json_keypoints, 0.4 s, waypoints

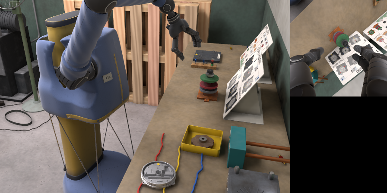R 551 139 283, 38 28 -88, 38 82 42, 89, tips 0 -57 177, 15 55 178, -15 55 178. Base. Camera 1079 -1312 820, -42 78 -47, 88 48 -1
{"arm": {"points": [505.2, 105.6, 389.3, 529.6, 94.2, 260.2, 571.7, 183.8, 306.6], "thumb": [0.0, -56.7, 176.8], "index": [15.2, 54.9, 178.1], "middle": [-15.2, 55.5, 178.2]}, "base": [0.0, 0.0, 0.000]}

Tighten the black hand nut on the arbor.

{"arm": {"points": [503.8, 103.7, 389.5, 527.4, 91.9, 260.2, 570.0, 182.2, 306.5], "thumb": [0.0, -57.5, 176.2], "index": [15.2, 55.0, 177.7], "middle": [-15.2, 56.0, 178.5]}, "base": [-0.1, -0.1, -0.001]}
